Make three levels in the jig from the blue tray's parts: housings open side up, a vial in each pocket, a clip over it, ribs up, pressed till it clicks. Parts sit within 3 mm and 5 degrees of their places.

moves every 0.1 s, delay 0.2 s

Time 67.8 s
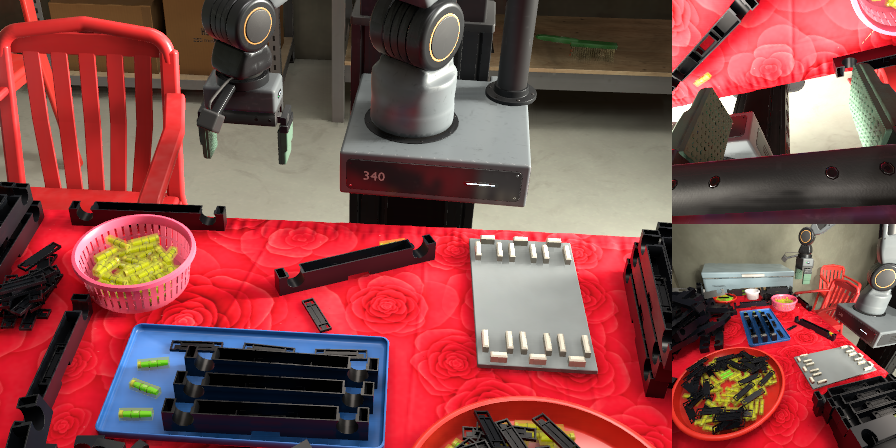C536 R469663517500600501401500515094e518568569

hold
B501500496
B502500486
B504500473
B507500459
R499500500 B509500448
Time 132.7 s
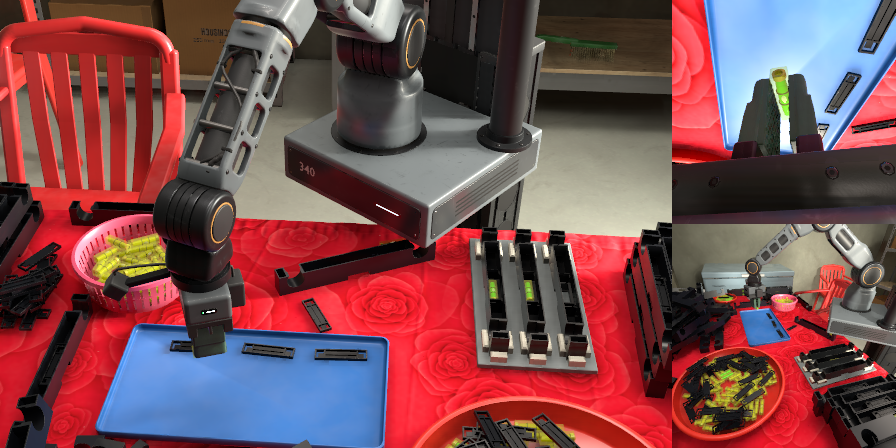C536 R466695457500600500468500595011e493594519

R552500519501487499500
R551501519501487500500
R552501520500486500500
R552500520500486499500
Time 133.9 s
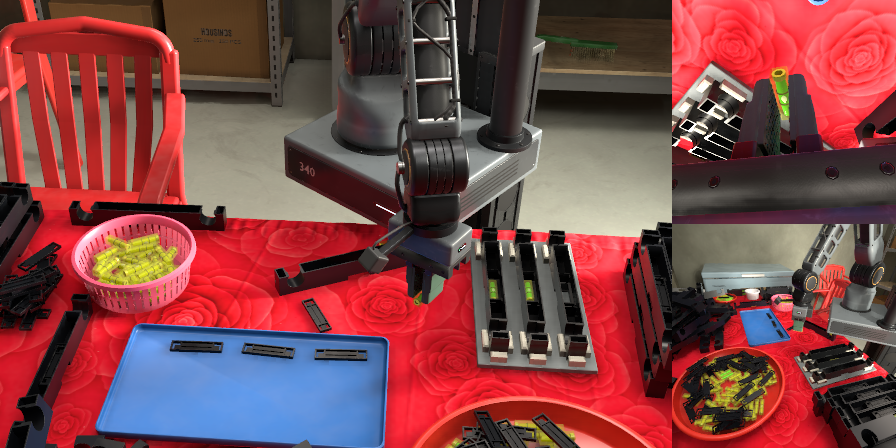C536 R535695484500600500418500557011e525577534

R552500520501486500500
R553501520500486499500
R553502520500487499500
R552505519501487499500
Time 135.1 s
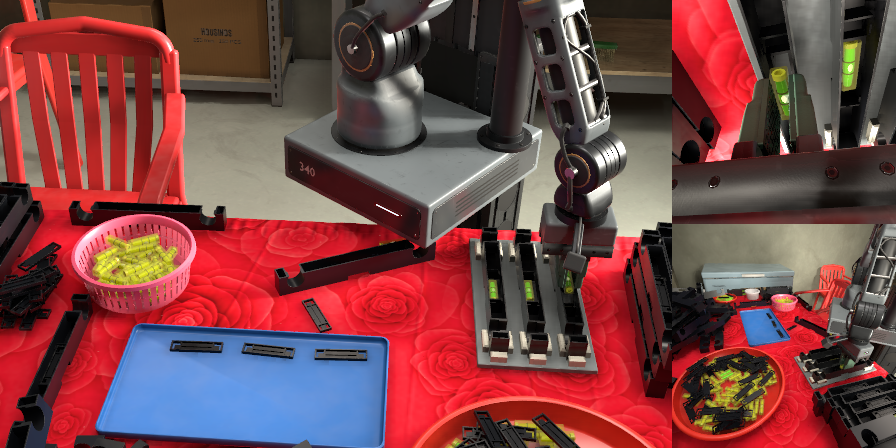C536 R582707502500600500400500509011e552585536

hold
R500500500500499500505
hold
hold
hold
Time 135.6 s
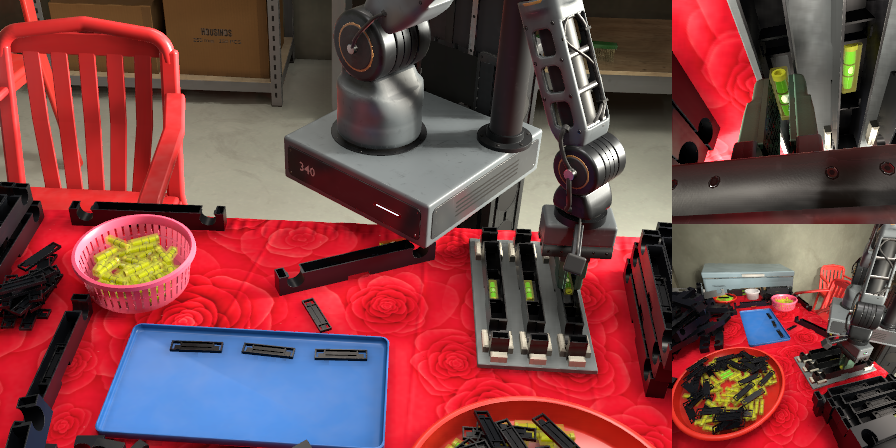C536 R582707502500600500400500508016e552585536

hold
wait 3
R493496500
R484493501
R471495502
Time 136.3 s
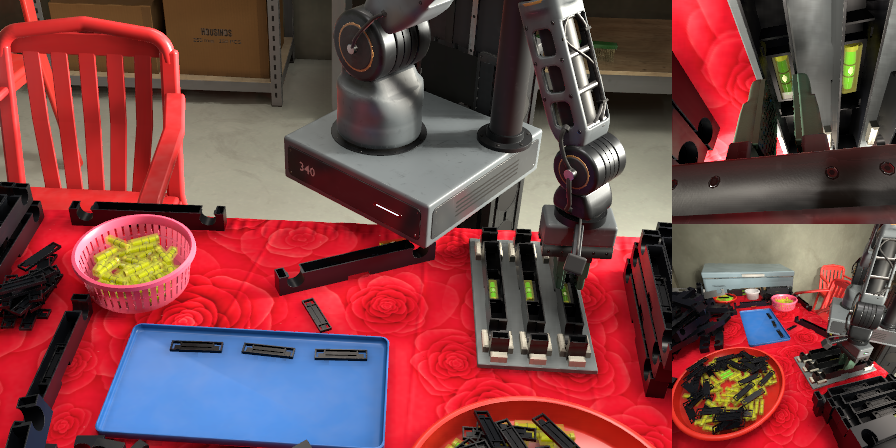C536 R582707502500600500400500508016e551585536

R463499502
R469502502
R481505502
R491510501
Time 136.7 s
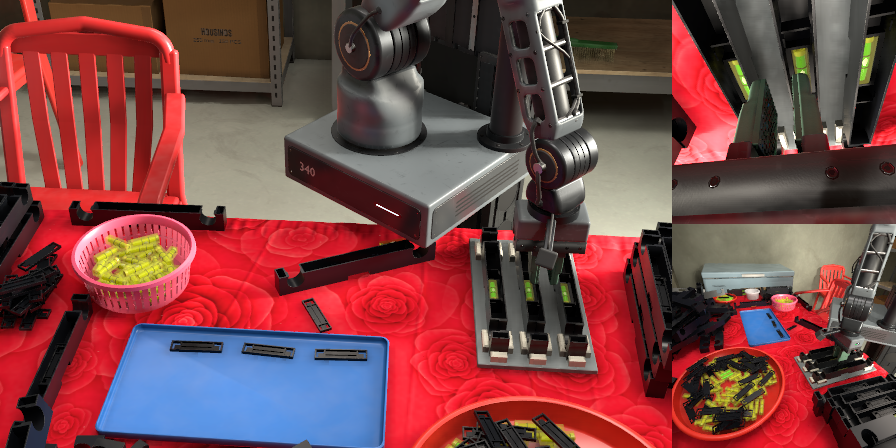C536 R569705503500600500400500508016e544581536

R497513500
R500512500
R500508500
R500505500
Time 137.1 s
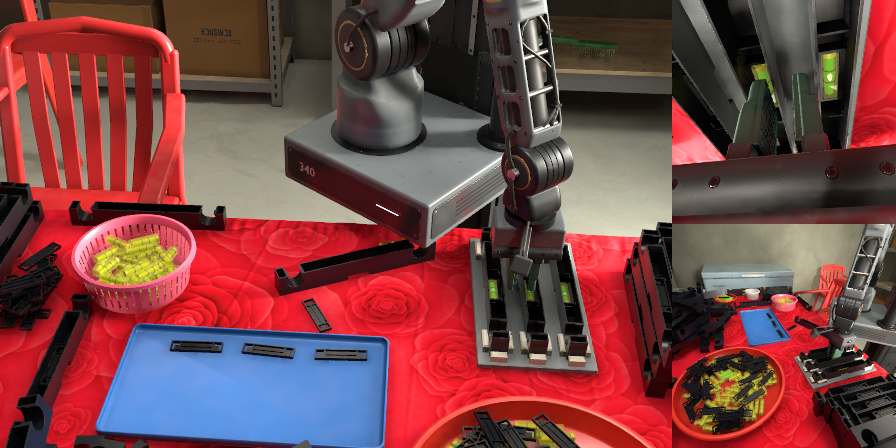C536 R565710503500600500400500508016e545584533

R500504500
R500504500
R499503500
hold
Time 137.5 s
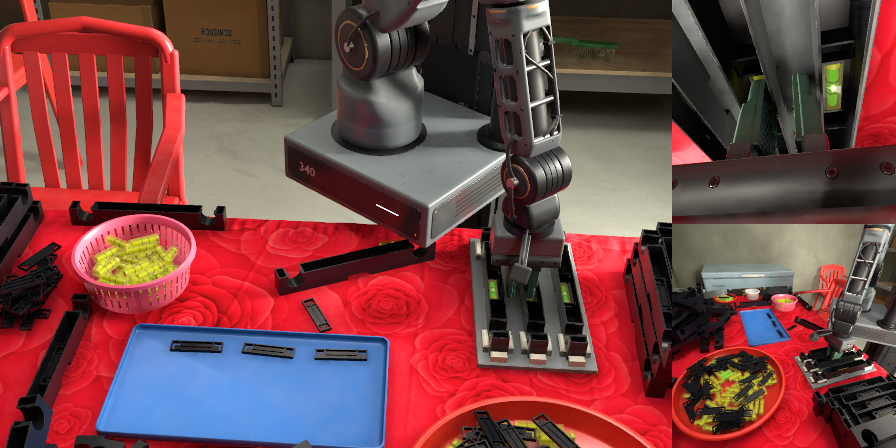C536 R565712503500600500400500508016e546585532

R500501500
R500496500
R500489500
R501484500
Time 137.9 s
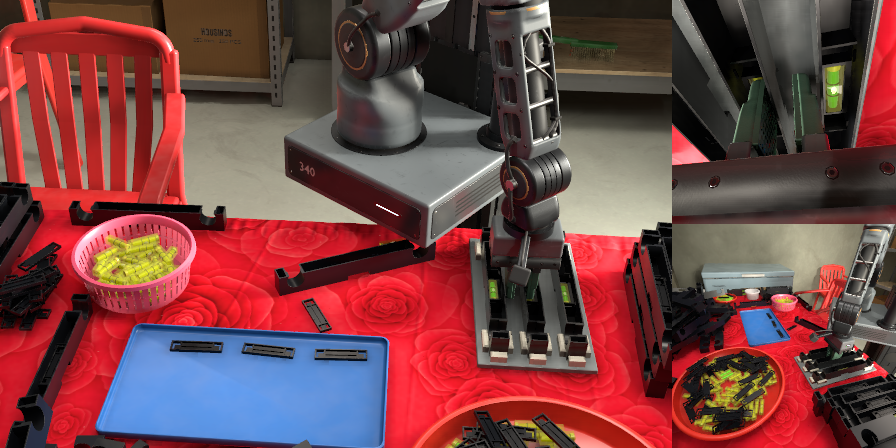C536 R565712503500600500400500508016e546584532

R502485501
R501491500
R500497500
hold
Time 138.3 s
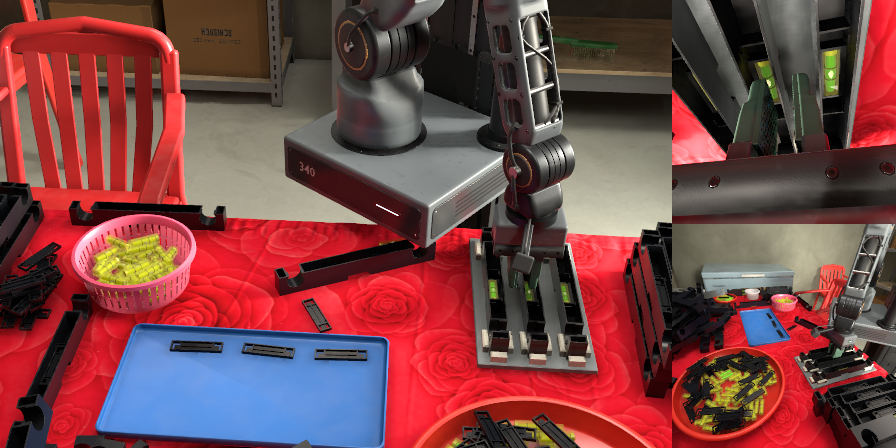C536 R566706503500600500400500508016e543581536

hold
R499495500500501500513
R497490499500504500500
R489487495500509500500
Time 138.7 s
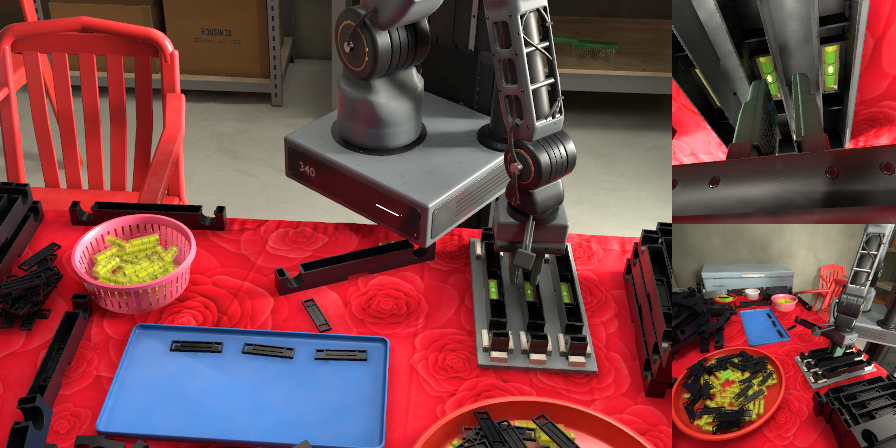C536 R566705503500600500400500509016e543580537

R480486491500514500500
R473488487500517500500
R470493486500519500500
R469496486500519500500
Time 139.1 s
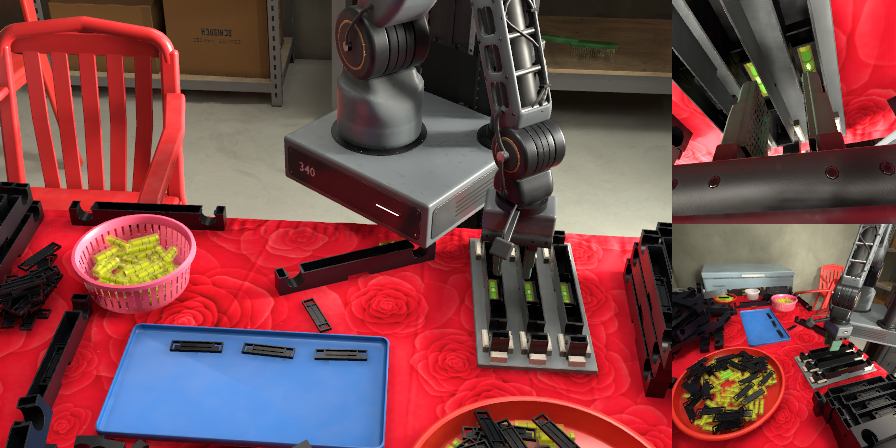C536 R558699499500600500404500528029e537577539

R468497486500519500500
R468498485500519500500
R469500485500518501500
R469500485500518501500
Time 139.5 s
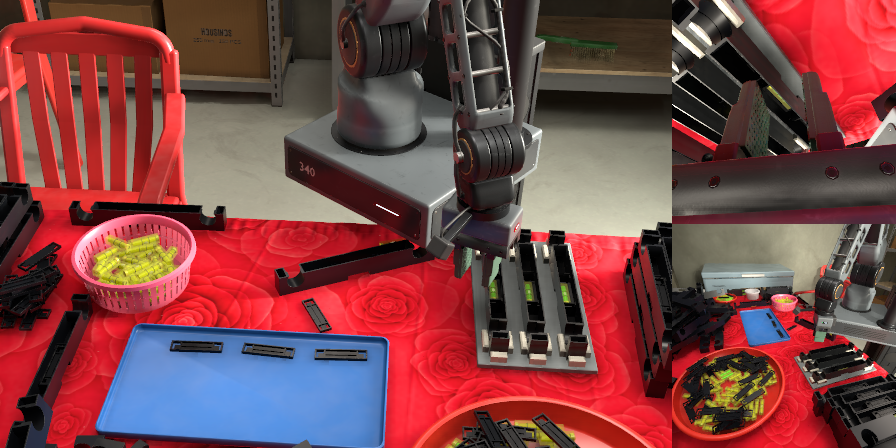C536 R544698493501600500416501555029e529577537

R468500485500519500500
R468500486500519500500
R468500485500519501500
R469500485500519501500
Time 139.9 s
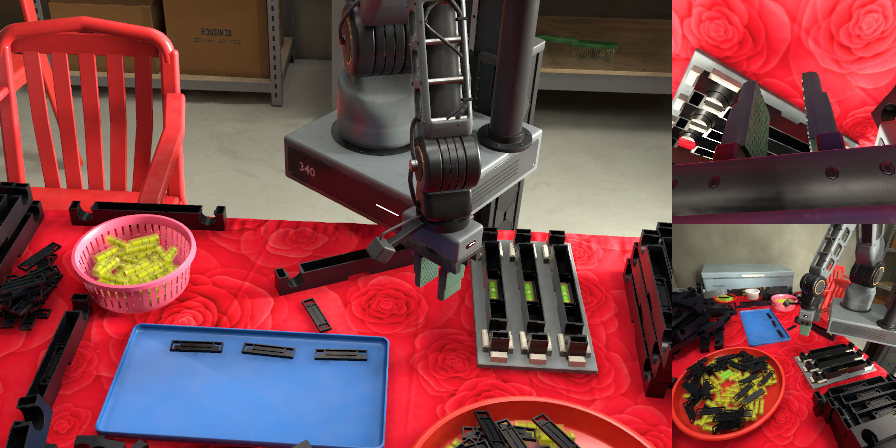C536 R530698486501600500436500576029e523578533

R469501486500518500500
R469503486499518500500
R468504485499519501500
R469508486500519501500
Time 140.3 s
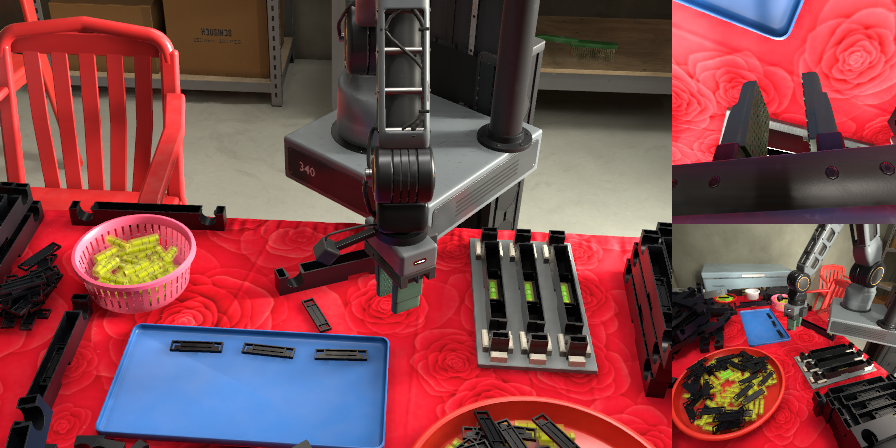C536 R516699480501600500460500592029e517580530

R471511487500519500500
R477514489500518500500
R484516492500517500500
R491514496500514500500
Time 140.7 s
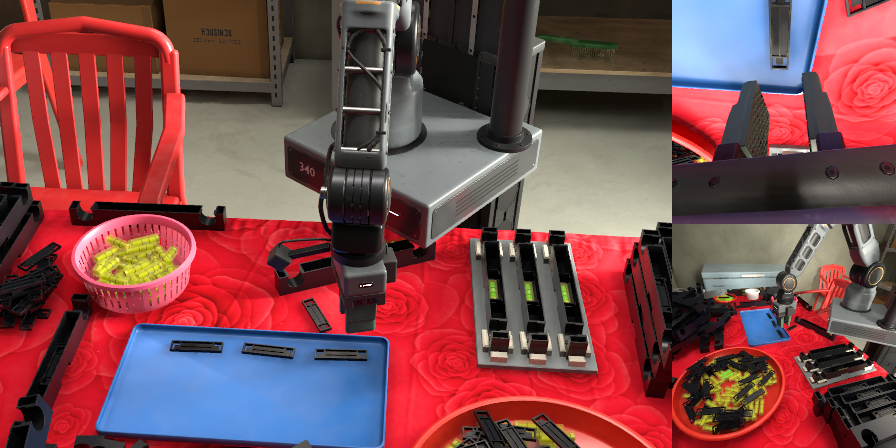C536 R504703474500600500488500599029e510585524

R496510499500509500500
R499505500499505501500
hold
R501499500500500500500
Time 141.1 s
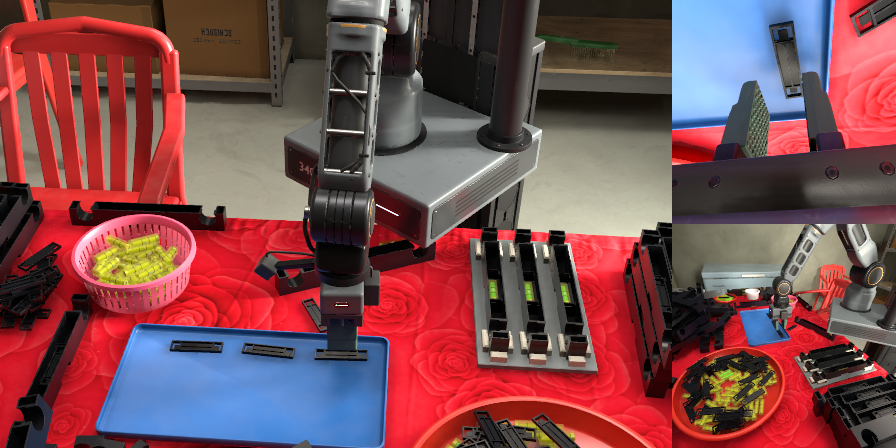C536 R501708473500600500504500600029e509588520

hold
hold
R499508502500499500500
R498516503
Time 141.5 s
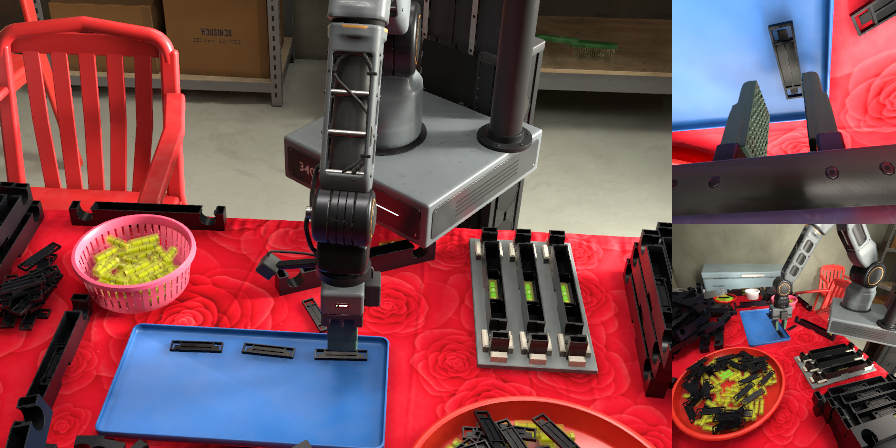C536 R502708473500600500504500600029e509588520

R497518502500499500500
R498517502
R499512501
R500506500
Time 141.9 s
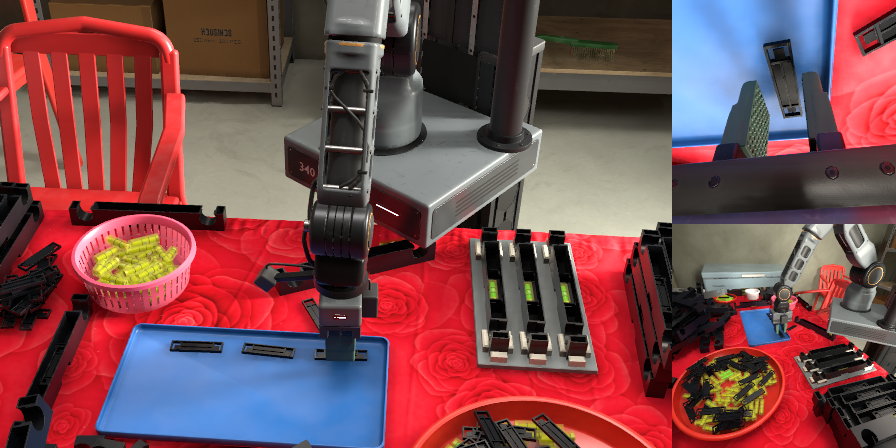C536 R501715474500600500503500600029e508592516

R500502500
hold
hold
R500500500500500500471
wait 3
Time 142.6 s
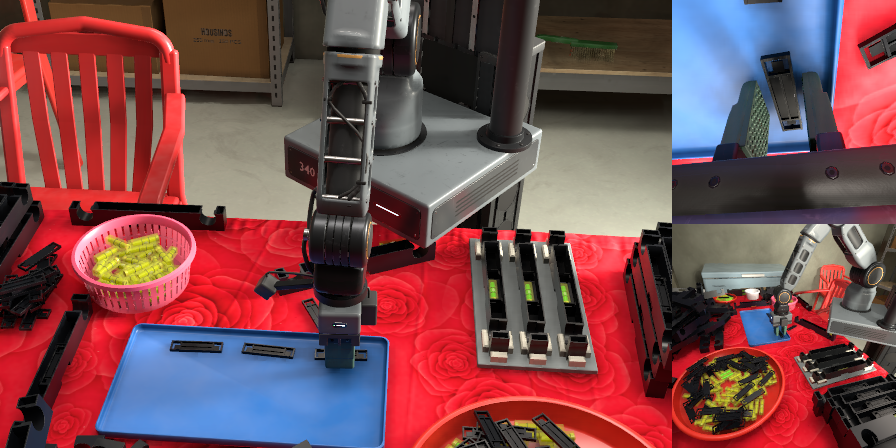C536 R501717474500600500503500600029e508593515

hold
hold
R500499501
R500495501
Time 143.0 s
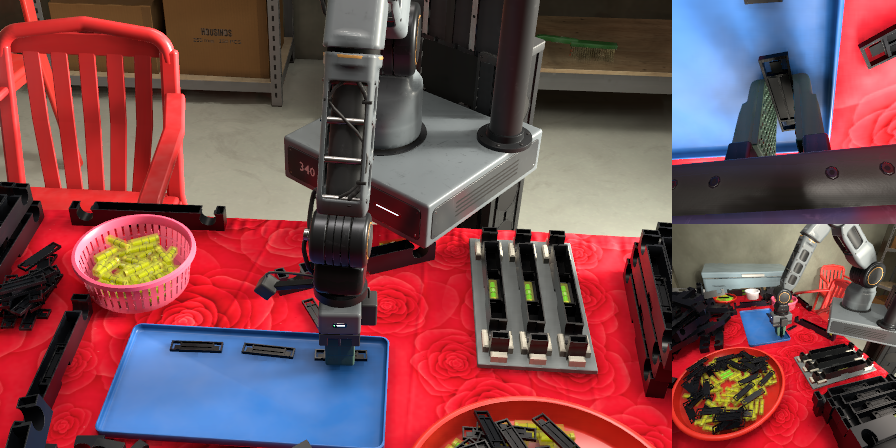C536 R501717474500600500503500600017e508593515

R500490500500499500500
R501481500500496500500
R504474502500493500500
R509472505500488500500
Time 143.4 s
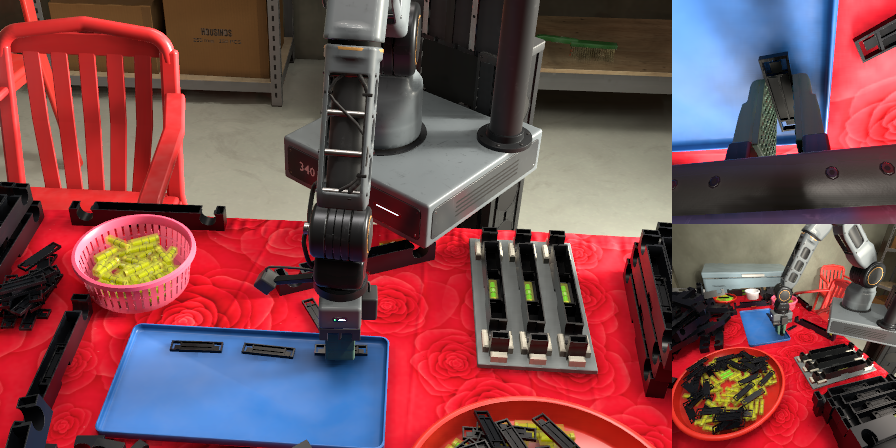C536 R501712474500600500500500600017e508590518

R514473508500484500500
R519477510500482500500
R523482513501482500500
R526487514501482500500
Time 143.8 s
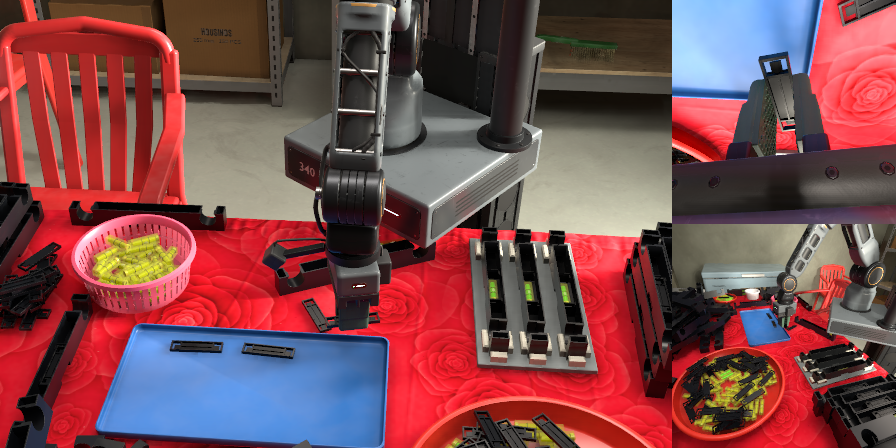C536 R507700477500600499477501597017e512582527

R528491514500482500500
R529494515500482500500
R529496515500482499500
R529498515500482499500
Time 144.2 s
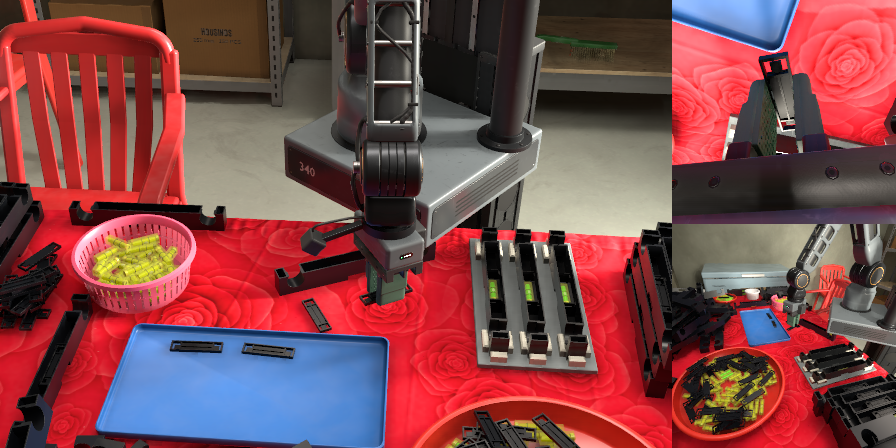C536 R519696484499600500451500587017e518577534

R529500516501483500500
R529500516501483500500
R529500515500482500500
R529501516500482499500
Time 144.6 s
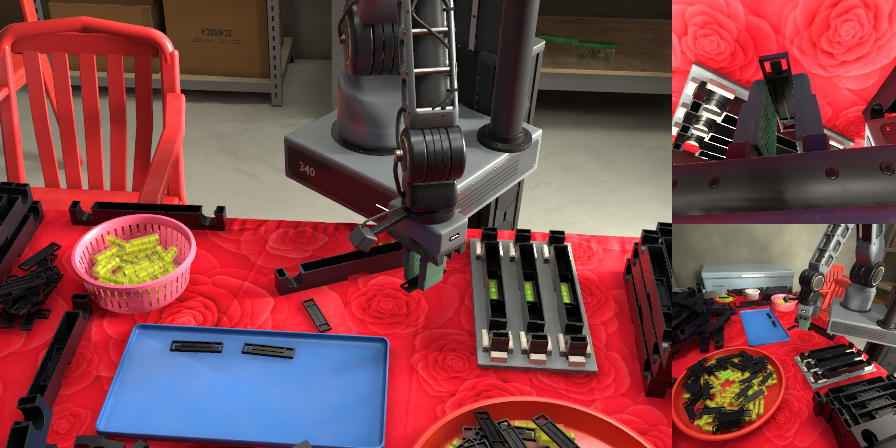C536 R532695491500600500430500571017e524575538

R529502516500482499500
R529504515500482500500
R529506515500482500500
R528509515500482500500
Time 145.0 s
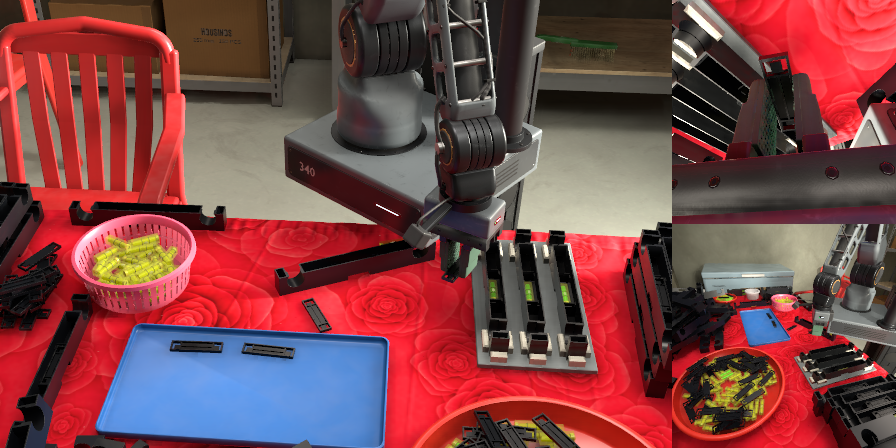C536 R545696498500600500413500548017e529575540

R525512514500482499500
R518517510501483499500
R510520505501484500500
R505516502500487500500
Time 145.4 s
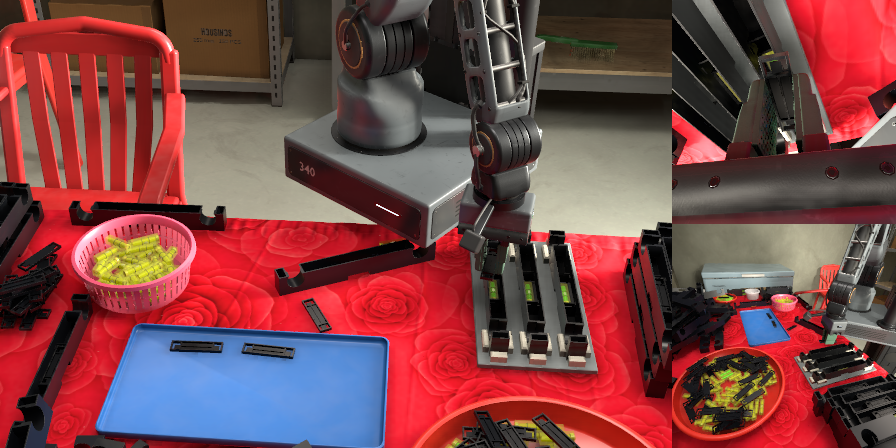C536 R555702504500600500403500523017e536577539

R501509501499490500500
R500504500
hold
hold
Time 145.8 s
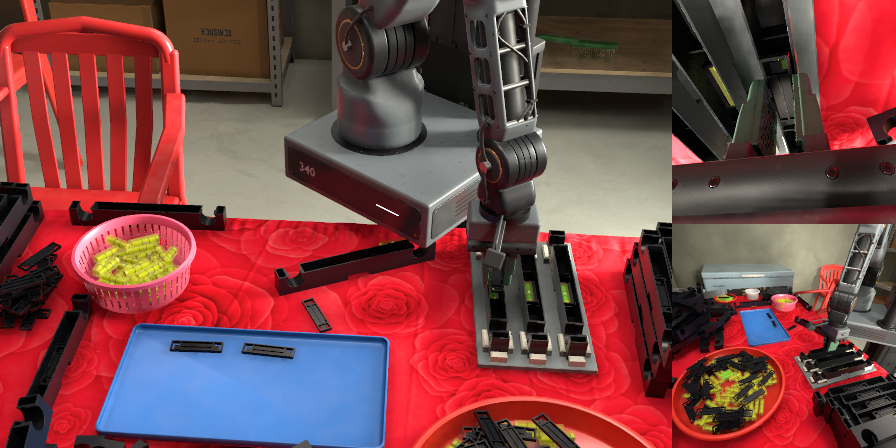C536 R557707504500600500400500508017e539580535

hold
R499499500500500500510
R500500500500500500505
hold
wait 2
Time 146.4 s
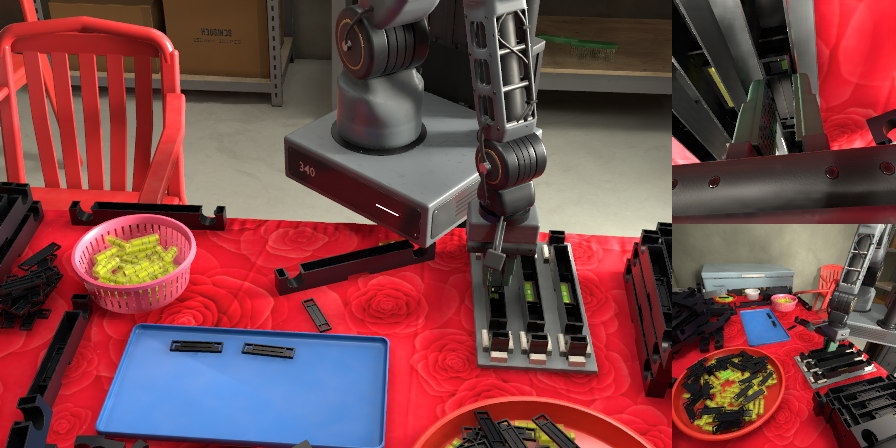C536 R557707504500600500400500508018e539580535

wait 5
R500499500500500500478
hold
R500500500
hold
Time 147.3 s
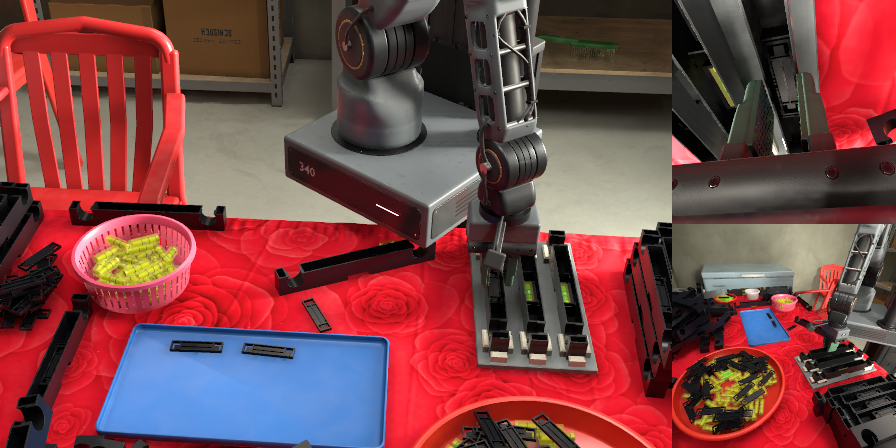C536 R557707504500600500400500508022e539580535

hold
hold
hold
hold
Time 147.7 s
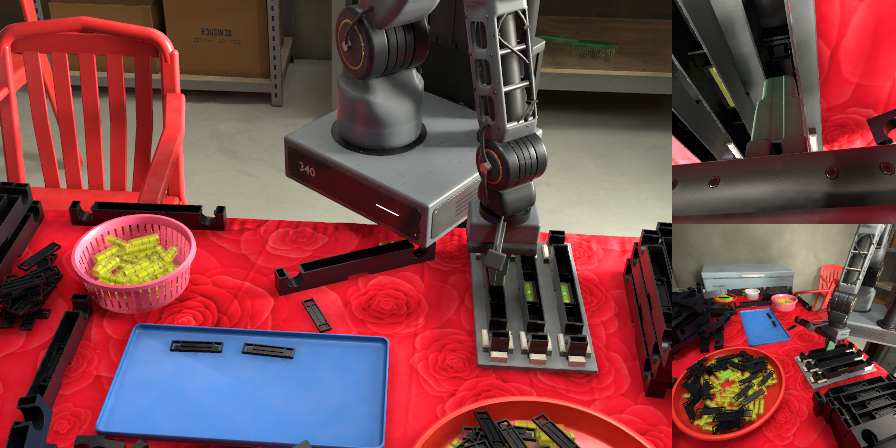C536 R557707504500600500400500508000e539580535

R500502500
R499507500
R499510499
R500510499
R500508500
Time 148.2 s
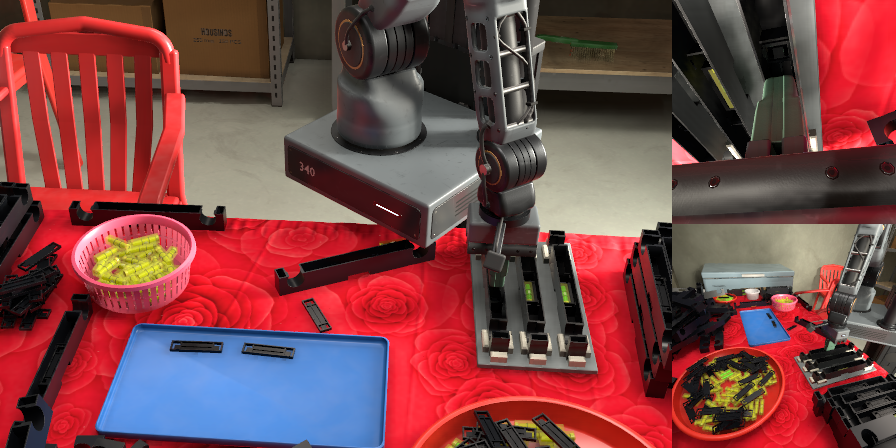C536 R557709504500600500400500508000e540582533

R500508500
R500511500
R500514500
R500515500
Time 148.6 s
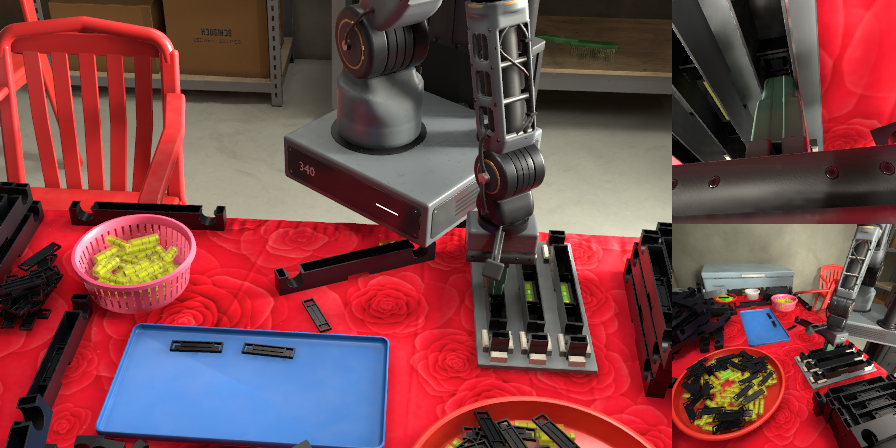C536 R557711504500600500400500508000e541583532

hold
R500515500501500500500
hold
hold
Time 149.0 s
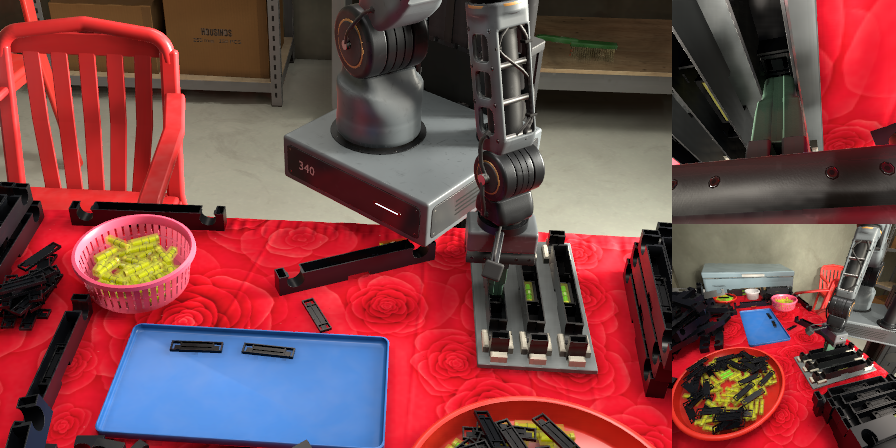C536 R557711504500600500400500508000e541583532

hold
R500509500
R500503500
R500490500
R498477500500501500500
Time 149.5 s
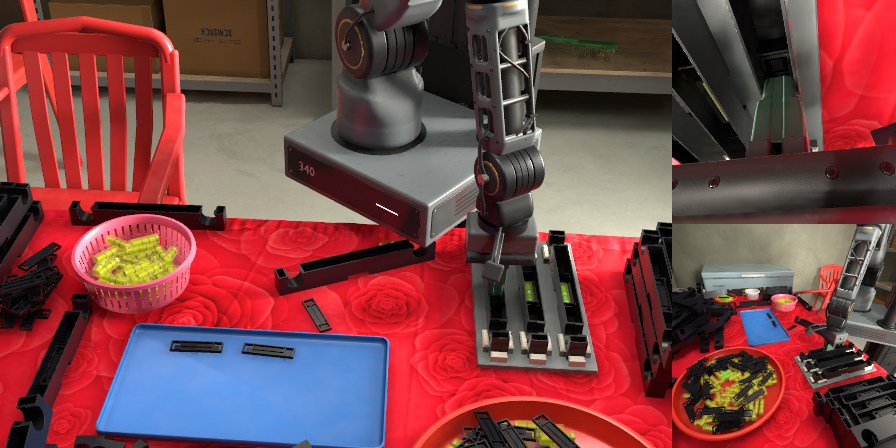C536 R557711504500600500400500508000e541583532

R488472497499506500500
R477477492500511500500
R470485489500515500500
R467491488500518500500
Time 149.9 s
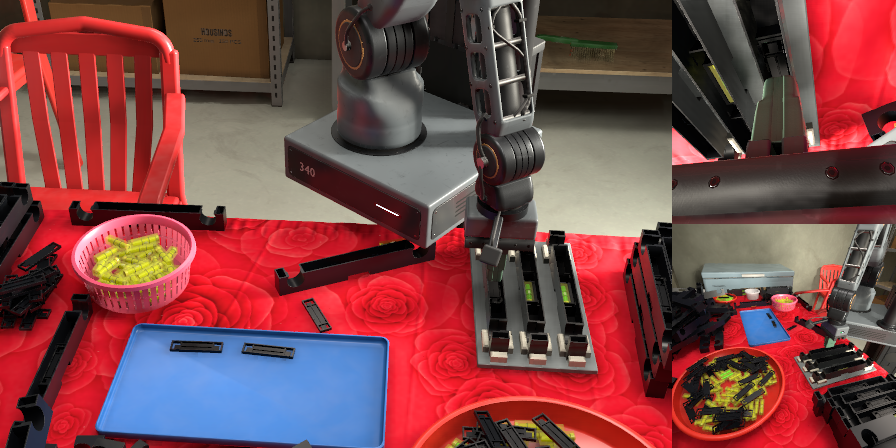C536 R553702503500600500401500514000e534576539

R466496488500519500500
R465498487500519500500
R465499487500519500500
R465499488500519501500
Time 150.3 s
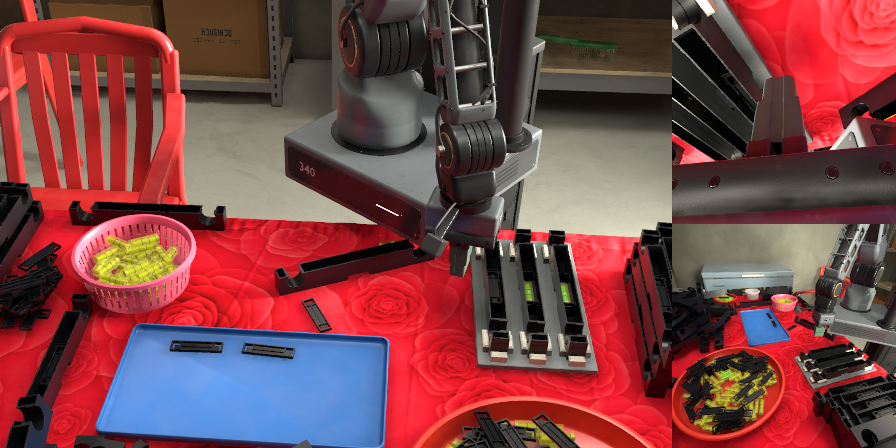C536 R539698497501600500409500540000e526575538

R465500488500519501500
R464500487500519500500
R464500487500519500500
R465501488500519501500
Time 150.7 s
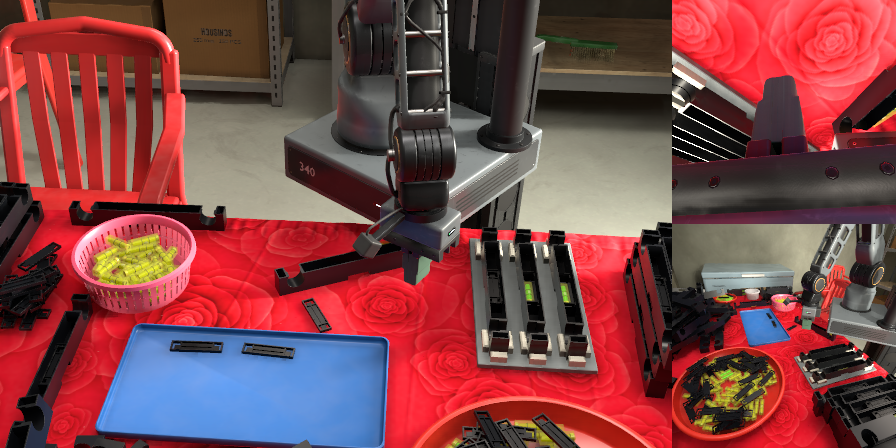C536 R523698492501600500424500565000e519576536

R466501488500519501500
R465500487500519501500
R465500487500519501500
R465501488499519500500
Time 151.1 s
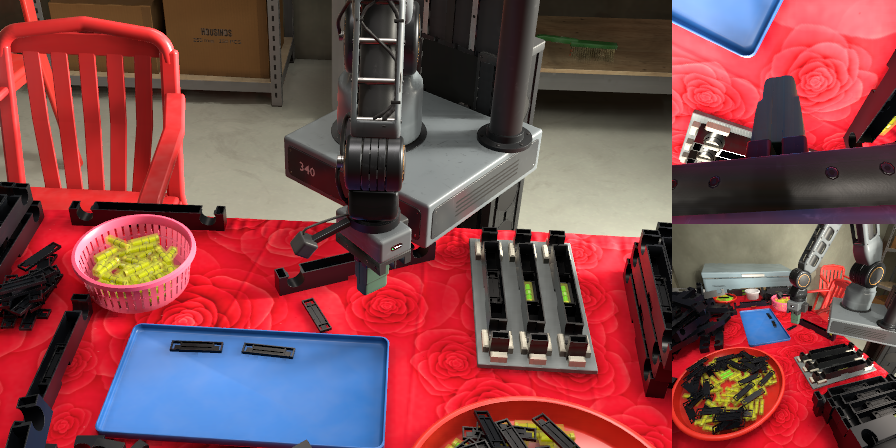C536 R508698486501600500447500585000e512578533

R465503488499519500500
R465504488500518500500
R466507488500518501500
R468510489500519501500
